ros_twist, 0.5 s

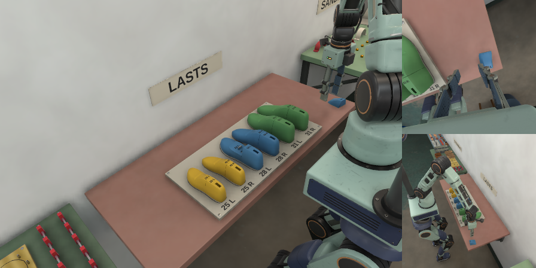R 299 -344 82, 0 1 -100, -15 -99 -1, 55. Base. Camera -107 616 724, 60 -48 -64, -68 -73 -10

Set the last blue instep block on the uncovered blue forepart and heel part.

twist: {linear: {x: -0.041, y: -0.101, z: -0.040}, angular: {x: -0.01, y: 0.00, z: -0.07}}
gripper: {position: 0.055}
cmd_vel: {linear: {x: 0.000, y: 0.000}, angular: {z: 0.000}}
